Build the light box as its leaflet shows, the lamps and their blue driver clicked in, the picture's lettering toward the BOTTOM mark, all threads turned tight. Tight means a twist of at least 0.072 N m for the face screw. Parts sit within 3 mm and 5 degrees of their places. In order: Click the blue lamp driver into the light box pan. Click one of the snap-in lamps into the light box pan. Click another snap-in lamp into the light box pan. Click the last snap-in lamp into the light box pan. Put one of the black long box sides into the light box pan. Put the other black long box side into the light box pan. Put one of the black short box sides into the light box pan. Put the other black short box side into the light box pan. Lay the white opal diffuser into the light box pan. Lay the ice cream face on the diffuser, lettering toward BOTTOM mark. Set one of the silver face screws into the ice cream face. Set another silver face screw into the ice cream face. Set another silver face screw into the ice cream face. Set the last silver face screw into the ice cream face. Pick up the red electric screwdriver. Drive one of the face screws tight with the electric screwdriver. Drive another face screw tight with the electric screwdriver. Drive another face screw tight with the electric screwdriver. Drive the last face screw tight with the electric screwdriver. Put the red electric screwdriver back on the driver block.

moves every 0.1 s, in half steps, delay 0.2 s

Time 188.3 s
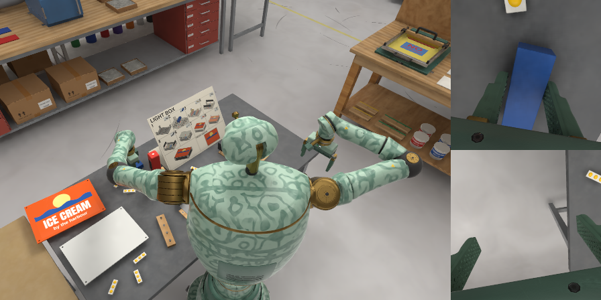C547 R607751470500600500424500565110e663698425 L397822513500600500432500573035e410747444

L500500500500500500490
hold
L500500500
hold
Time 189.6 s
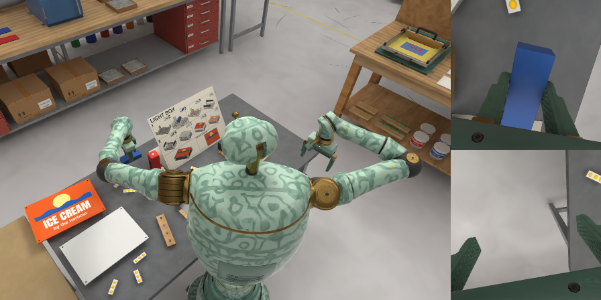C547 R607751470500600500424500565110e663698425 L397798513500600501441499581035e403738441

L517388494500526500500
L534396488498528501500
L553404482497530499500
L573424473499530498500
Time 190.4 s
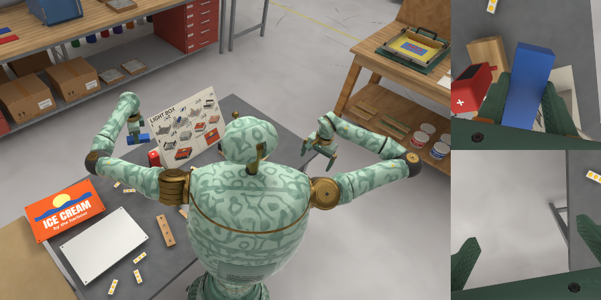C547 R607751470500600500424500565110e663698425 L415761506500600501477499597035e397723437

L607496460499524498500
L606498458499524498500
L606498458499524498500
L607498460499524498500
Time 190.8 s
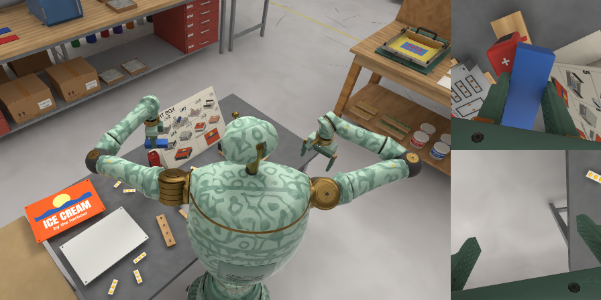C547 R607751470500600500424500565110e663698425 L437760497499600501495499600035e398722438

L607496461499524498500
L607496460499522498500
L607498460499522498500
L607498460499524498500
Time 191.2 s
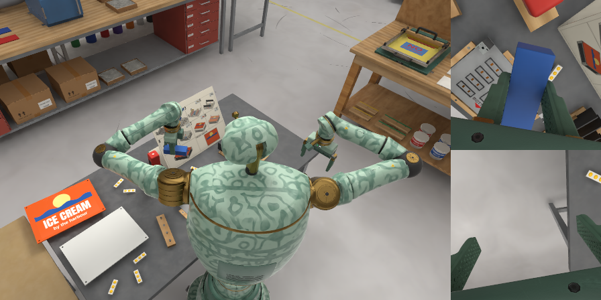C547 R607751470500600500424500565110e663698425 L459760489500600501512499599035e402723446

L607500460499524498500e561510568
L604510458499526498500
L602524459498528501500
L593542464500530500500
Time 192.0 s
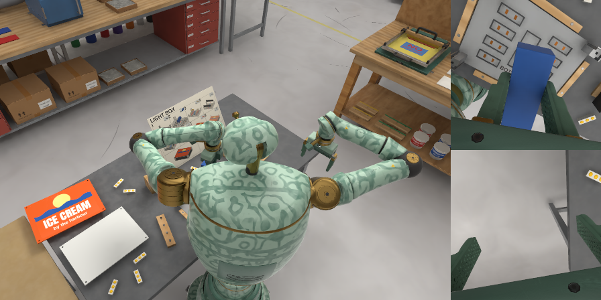C547 R607751470500600500424500565110e663698425 L499771473499600500549501587035e428732470

L506610494501524497500
L499610498502524499500e508604430
L497610499502522499500
L497600497502516499500
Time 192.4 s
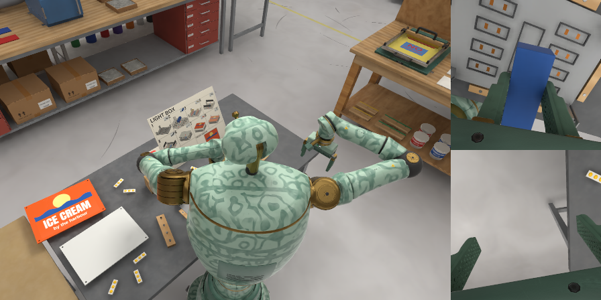C547 R607751470500600500424500565110e663698425 L503793472500600499564501577035e434753463

L497580497503510501500
L497546499503506501500
L498518501
hold
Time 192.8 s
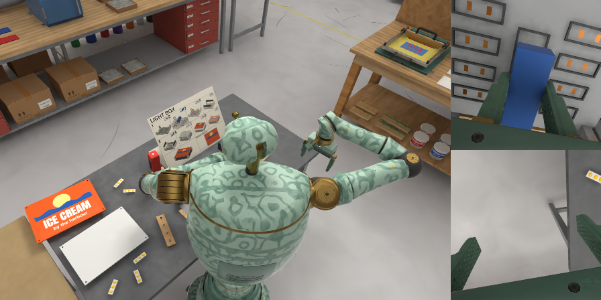C547 R607751470500600500424500565110e663698425 L503813472500600500572500570035e436770448

hold
L494518502e501514483
L491536503
L492534503
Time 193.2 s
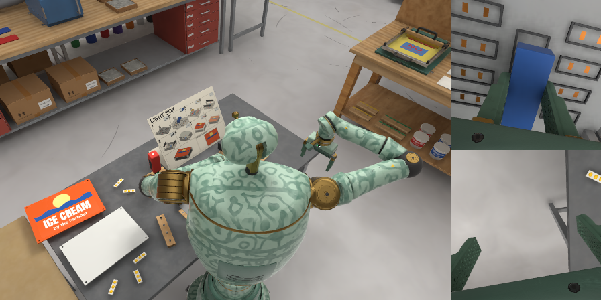C547 R607751470500600500424500565110e663698425 L503814472500600500572500569035e436770447

L496520501502498499500
L500512500
L499510498
L499506498
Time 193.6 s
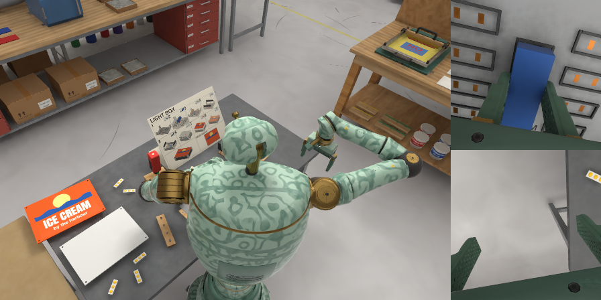C547 R607751470500600500424500565110e663698425 L502820473500600500571500570035e436773443

hold
hold
L499506498
L499512498
L499516498
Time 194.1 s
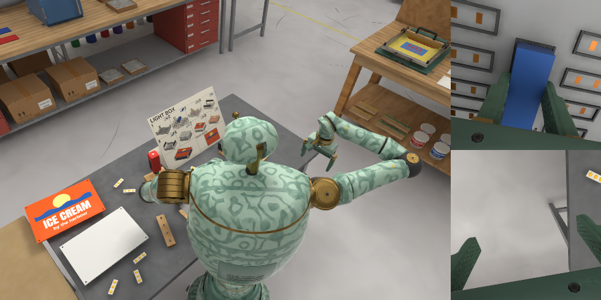C547 R607751470500600500424500565110e663698425 L502821473501600501571499570035e436773442

L497520499
L497520499
hold
hold
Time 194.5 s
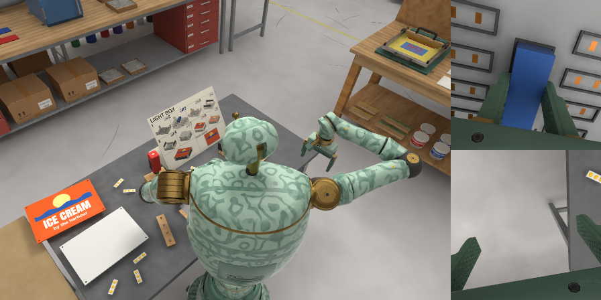C547 R607751470500600500424500565110e663698425 L502822473500600501571499570036e436774442

L497508499
L497496499
L497494499
hold
hold
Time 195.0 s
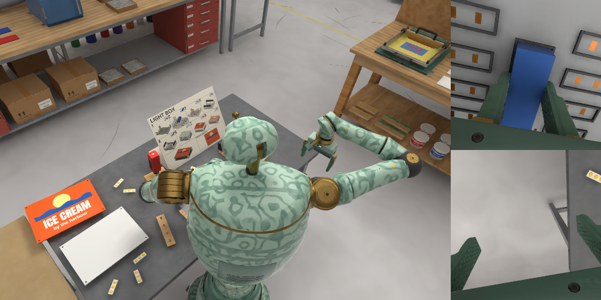C547 R607752470500600500424500565110e663698425 L502822473500600501571499570035e436774442

hold
L502496499498500501511
L502498499
L499502498
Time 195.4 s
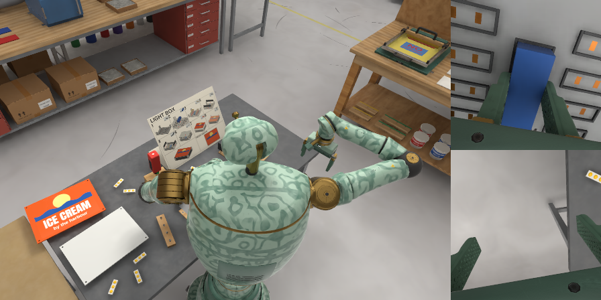C547 R607751470500600500424500565110e663698425 L502821473500600501571499570040e436773442

hold
hold
hold
hold
hold
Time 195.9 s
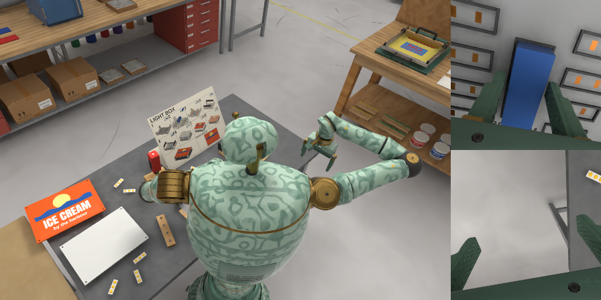C547 R607751470500600500424500565110e663698425 L502822472500600500571500570046e436773443

L500458500500500500490
L500418500
L501400502
L501402502
L500400500e491434562
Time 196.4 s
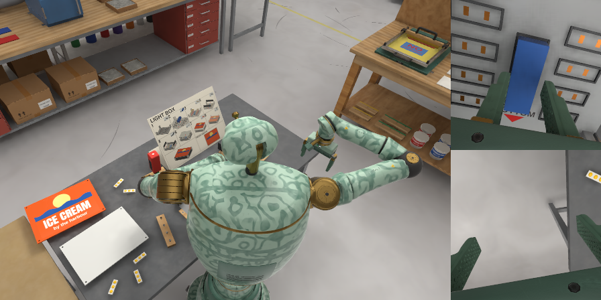C547 R607751470500600500424500565110e663698425 L502811472500600501571499570036e435770447

L498406501e494432557
L500440500
L499478498
hold
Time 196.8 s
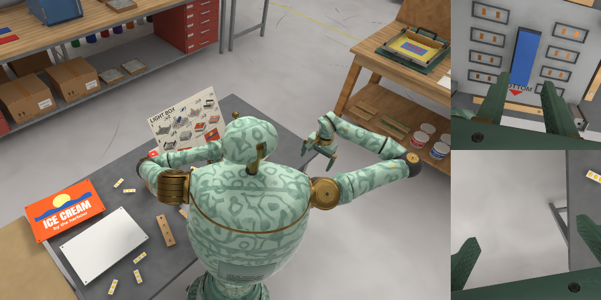C547 R607751470500600500424500565110e663698425 L502791473500600501571499570036e433757459

L500500500500500500500
hold
hold
L498500501498500501500
L494506506495500504500e495480510
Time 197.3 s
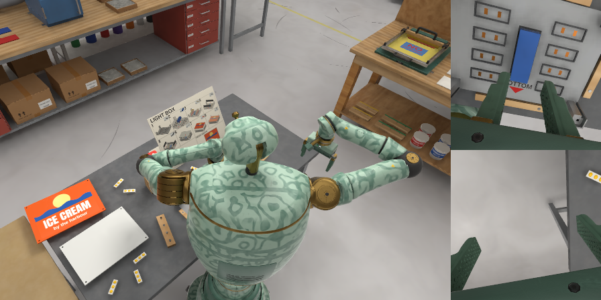C547 R607751470500600500424500565110e663698425 L502790473500600500571500570036e433754461

L486514515490498508500e493460522
L478520529484496510500e488444527
L469522546484492508500e485430530
L457518567487484506500e482416529
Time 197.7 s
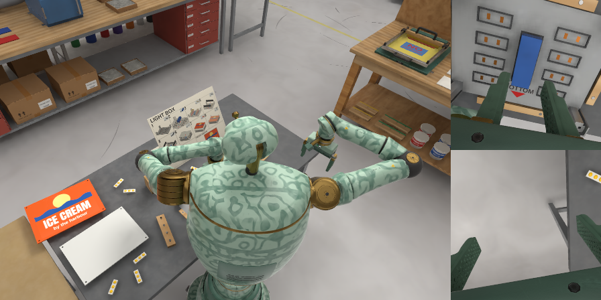C547 R607751470500600500424500565110e663698425 L500792475496600495571506570036e432750463

L445512588492478503500e479408524
L436500604502474499500e479406518
L429490615509474497500e480410509
L428480617517474494500e482418502
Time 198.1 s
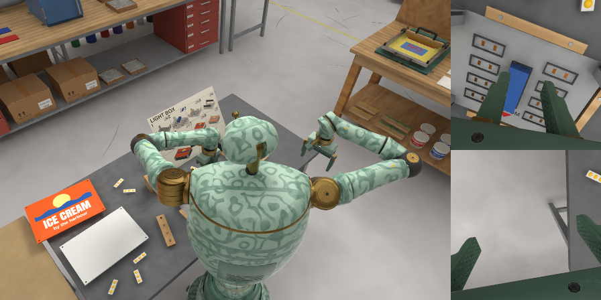C547 R607751470500600500424500565110e663698425 L491796491494599486561515578036e429734469

L430472606519478494500e484432497
L443474581518484496500e488452496
L465482548512490498500e492472496
L487492517e497490499
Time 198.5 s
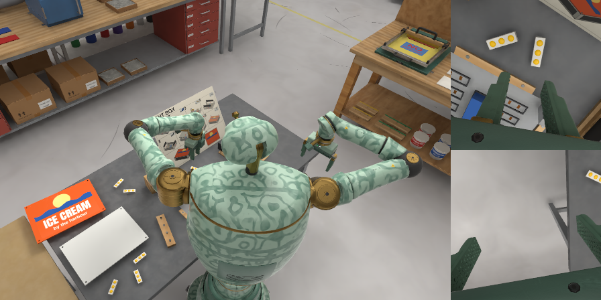C547 R607751470500600500424500565110e663698425 L476792514499600496547504588036e426717471

Le500498500
L501500497502500499500
L501500497
L499506498
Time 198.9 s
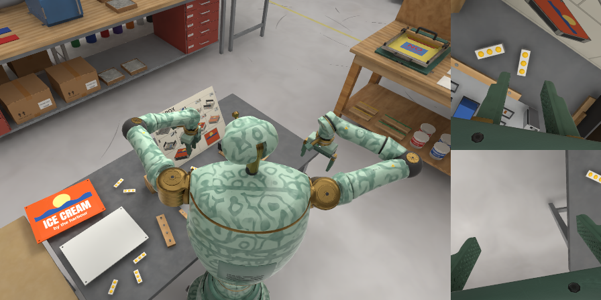C547 R607751470500600500424500565110e663698425 L473790518500600500544500590036e425713470

L499540498
L501580497
L501600497
L499596498
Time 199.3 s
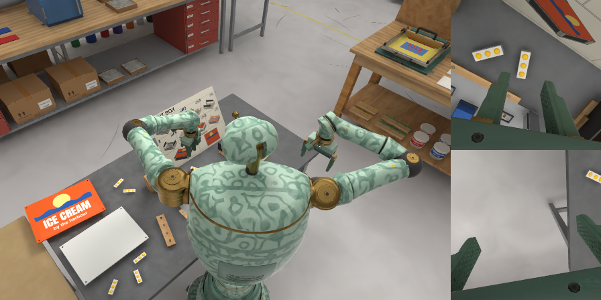C547 R607751470500600500424500565110e663698425 L473796518500600500544500590036e425715470

L499560498
hold
hold
hold
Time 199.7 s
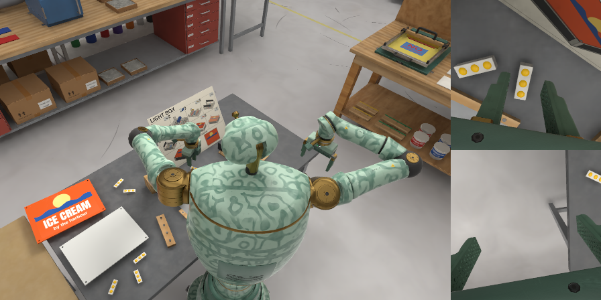C547 R607751470500600500424500565110e663698425 L473812518500600500544500590036e428726471

L518522492500496500500
L533544485500492500500e525518511
L529550486
L513542494
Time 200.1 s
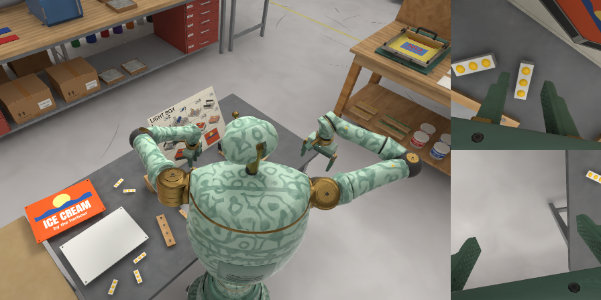C547 R607751470500600500424500565110e663698425 L477816516500600500541500591036e431728472

L501528497
L499512498
hold
L500500500
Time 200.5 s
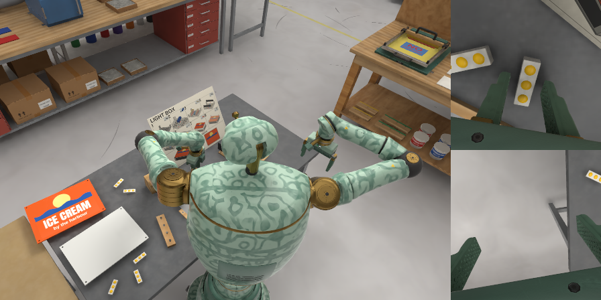C547 R607751470500600500424500565110e663698425 L478823516500600500541500591036e433731472

hold
hold
L499500498500500500464
hold
hold
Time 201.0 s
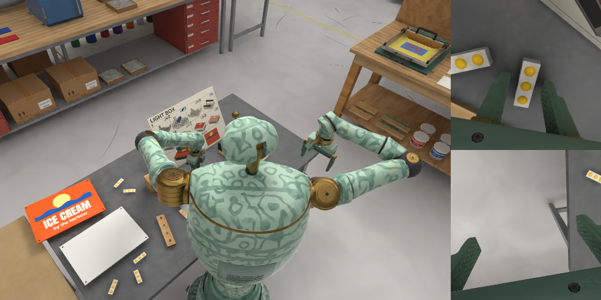C547 R607751470500600500424500565110e663698425 L478823516500600500541500591036e433732472

hold
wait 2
L500462500500494500500
L502428499500488500500
L508434493500478500500
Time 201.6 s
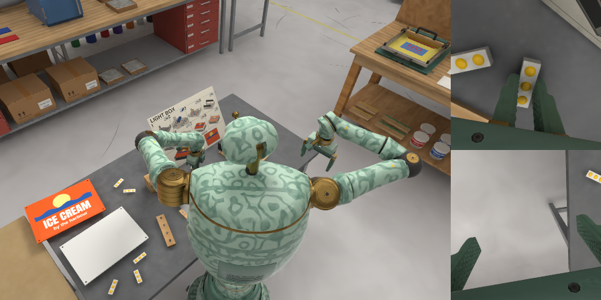C547 R607751470500600500424500565110e663698425 L478822515500600500540500592017e433732472

L516458486500468500500
L528480478498464501500
L535492471498464501500
L540498468500462500500
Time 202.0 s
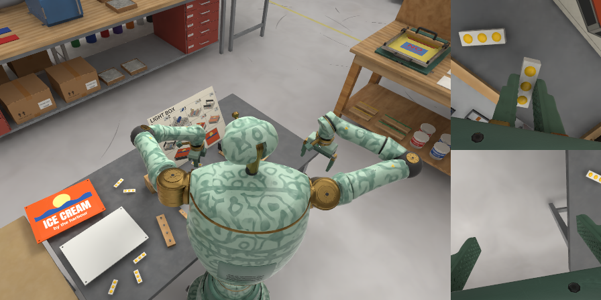C547 R607751470500600500424500565110e663698425 L480810514500600501523499597017e430724472

L541498465500462500500e518488511
L543500464500464500500e521490512
L543500466500464500500e523490513
L543500466500462500500e523494511
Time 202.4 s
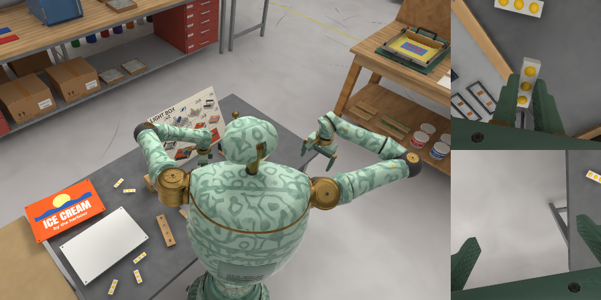C547 R607751470500600500424500565110e663698425 L490810506500600500492500600017e434722475

L542498467500464500500e525498511
L540500463499464498500e525498511
L541500465499464498500
L543500466500464500500
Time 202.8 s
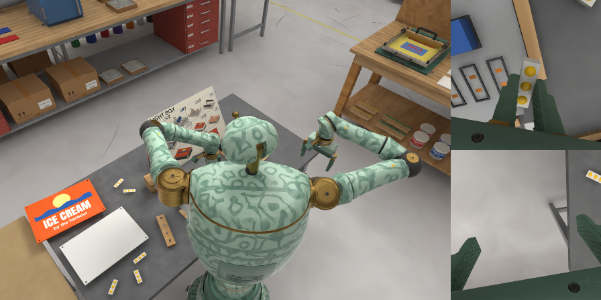C547 R607751470500600500424500565110e663698425 L498810500500600500469500595017e438721477

L542500467500464500500
L541500465500462500500
L540502468500464500500
L531518475500474500500
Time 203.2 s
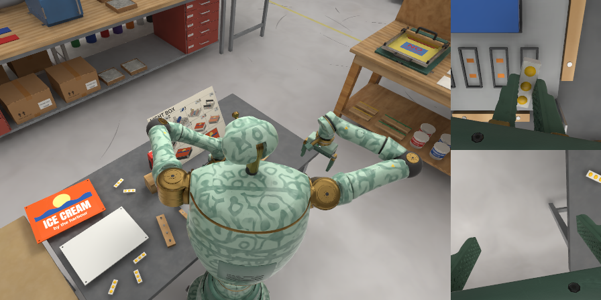C547 R607751470500600500424500565110e663698425 L508811491500600500441500581017e446720480

L520532483499482498500
L509526490
hold
hold
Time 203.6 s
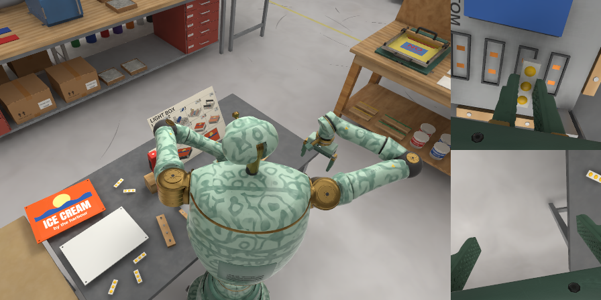C547 R607751470500600500424500565110e663698425 L512815488500600499430500572017e451723481

hold
L499516498501498502500
L499530498
L499528498
L500518500502500499500
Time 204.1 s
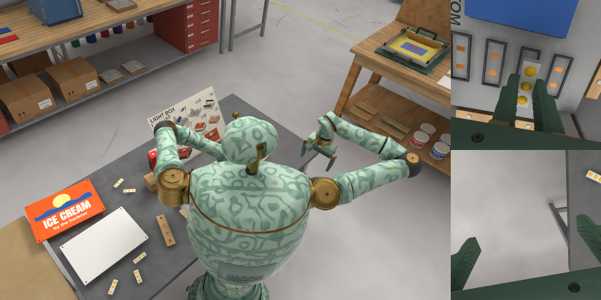C547 R607751470500600500424500565110e663698425 L512818487500600500430500571017e452726480

L499512498
L499510498
hold
hold
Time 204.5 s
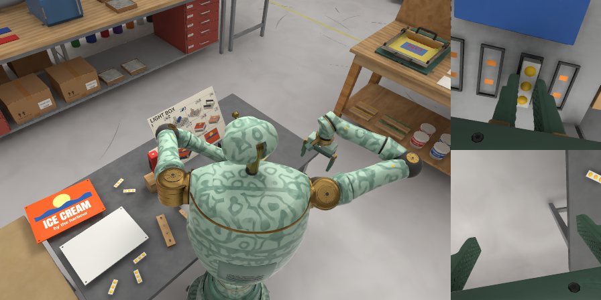C547 R607751470500600500424500565110e663698425 L512822487500600500430500571017e453728480

L500510500
L500516500
L500520500
L499524498
hold
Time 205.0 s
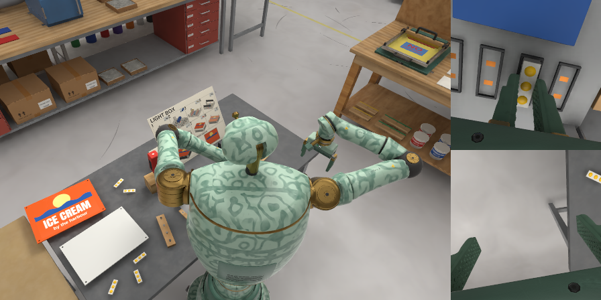C547 R607751470500600500424500565110e663698425 L512822487500600500430500571017e453729480

hold
L499522498
hold
L499520498
L499508498
L499498498
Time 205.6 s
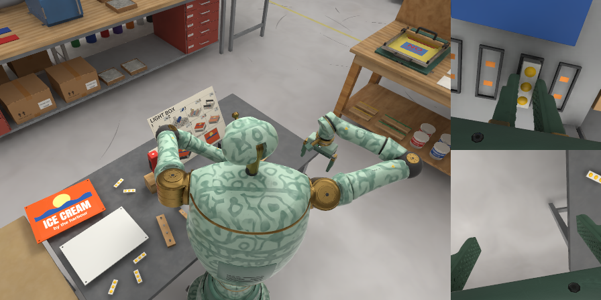C547 R607751470500600500424500565110e663698425 L512823487500600501430499571017e453729480

L499494498
hold
hold
hold
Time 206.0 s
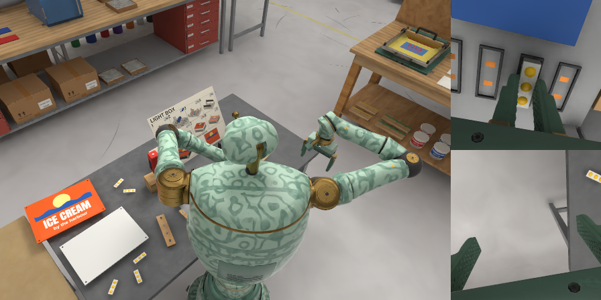C547 R607751470500600500424500565110e663698425 L512823487500600501430499571017e452729480

L500496500500500500510
L500498500500500500508
L499500498
hold
hold
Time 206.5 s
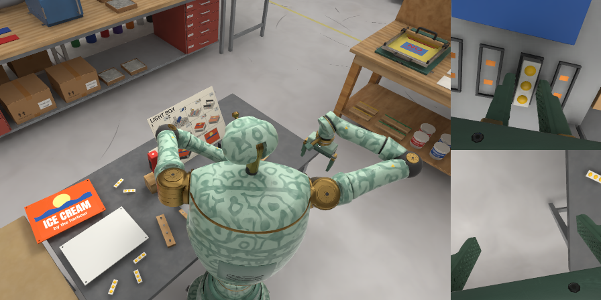C547 R607751470500600500424500565110e663698425 L512822487500600501430499571025e452729480

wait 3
L500460500500494500511
L496426501500488500500
L475434506500480500500
L452466508498470501500
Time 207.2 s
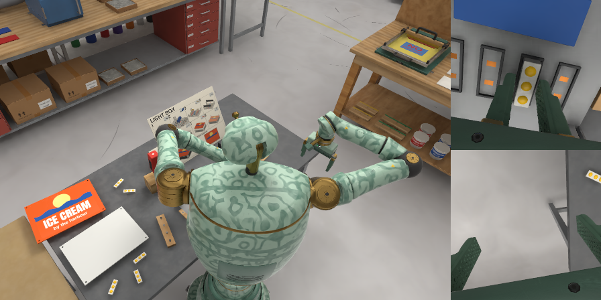C547 R607751470500600500424500565110e663698425 L513820487500600501429499570033e452727480

L434486512498466501500
L427496514500464500500
L424500513500464500500
L423500516500464500500
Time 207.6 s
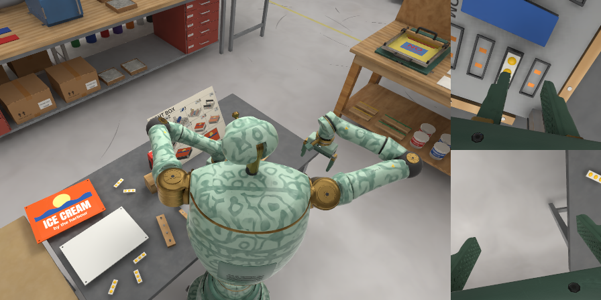C547 R607751470500600500424500565110e663698425 L502810489500600500415500552036e439719478

L423498516500466500500
L422500514500466500500e448486471
L424500513499466503500e454490471
L425500515499466503500e456492471
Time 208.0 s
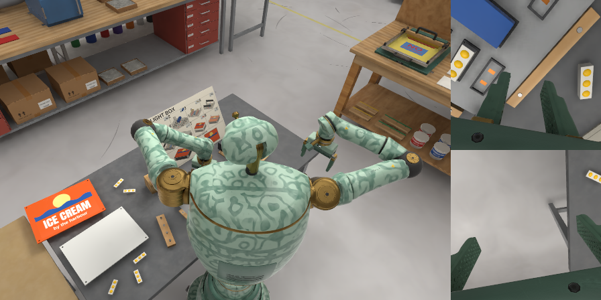C547 R607751470500600500424500565110e663698425 L488810492501600500405500531036e429718473

L431504513500464500500
L440510510500468500500e465510472
L462508507500480500500e476512479
hold
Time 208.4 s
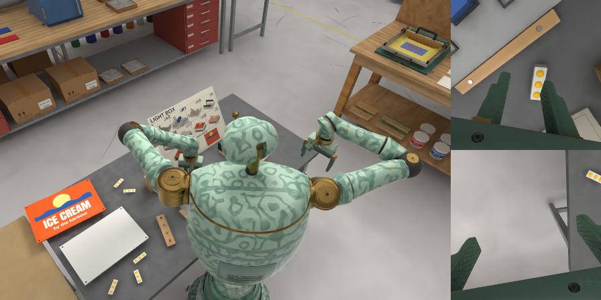C547 R607751470500600500424500565110e663698425 L471811496500600500400500503036e418717465

hold
L502500499501500502500
hold
hold
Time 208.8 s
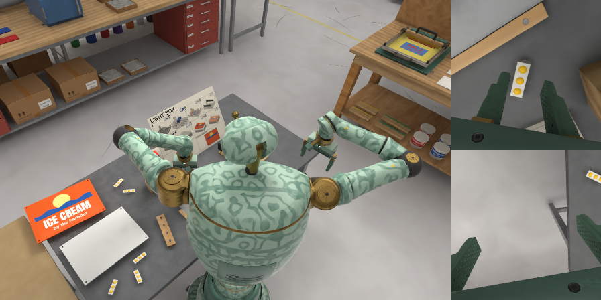C547 R607751470500600500424500565110e663698425 L468812496501600500400501497036e417717464

L501522516
L504544530
L506550523
L503542509
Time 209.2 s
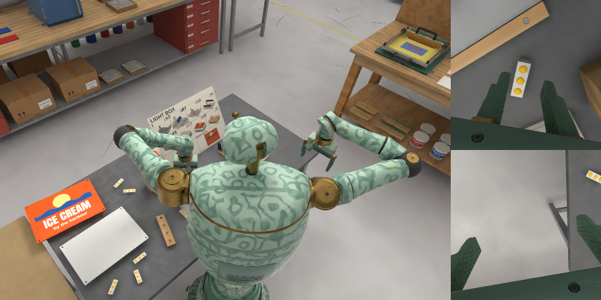C547 R607751470500600500424500565110e663698425 L468815499500600500400500497036e420720466

L501528502
L500512500
L500504500
hold
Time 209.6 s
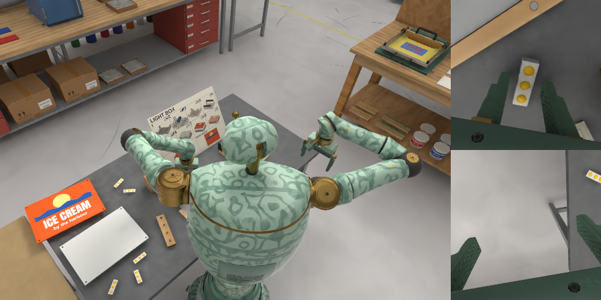C547 R607751470500600500424500565110e663698425 L468823501500600500400500497036e422724467

hold
hold
L500498500500500500464
hold
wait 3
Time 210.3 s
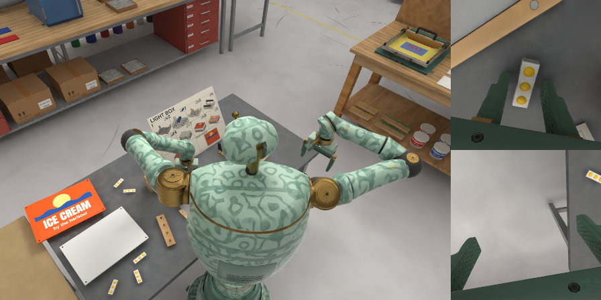C547 R607751470500600500424500565110e663698425 L468823501500600500400500497036e422725467

hold
hold
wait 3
L500460500500506500500
L504424499500514500500
